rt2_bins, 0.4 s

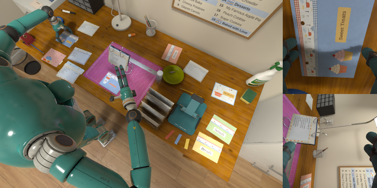R 400 -129 302, 45 88 -15, 17 8 98, 119, tips 0 -69 146, 12 68 147, -12 68 147. L 416 623 27, 0 0 -100, -97 -23 0, 109, tips 0 64 146, 12 -62 147, -12 -63 147. Base. Camera 241 -445 948, 24 25 -94, 69 -73 -1

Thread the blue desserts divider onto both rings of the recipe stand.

0 128 128 128 128 128 128 13 128 128 128 128 128 128 128 128 128 127 129 122 128 128 129 35 128 128 128 128 128 128 128 128 128 128 128 128
